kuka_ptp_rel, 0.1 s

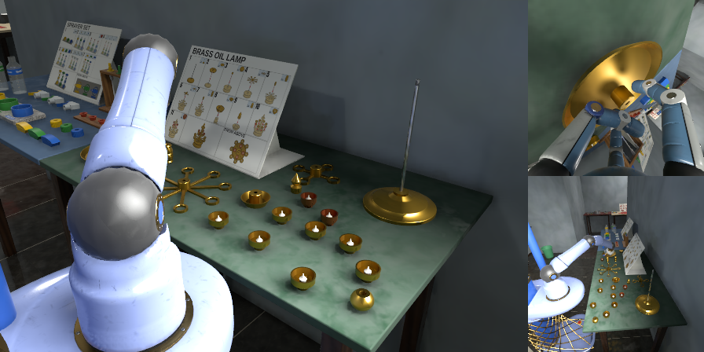R joints -39 64 14 60 40 36 -85, 462 608 16, -9 69 -72, -11 71 69, 49, tips 0 28 102, 30 17 147, -30 17 147. Torso joints 463. Base. Camera -198 -422 500, 71 54 -44, 61 -80 0

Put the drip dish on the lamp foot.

GRIP(36.7)
SET_index({index_x -4.9, index_y -2.4, index_z 1.0})
SET_middle({middle_x 4.9, middle_y -2.4, middle_z 1.0})
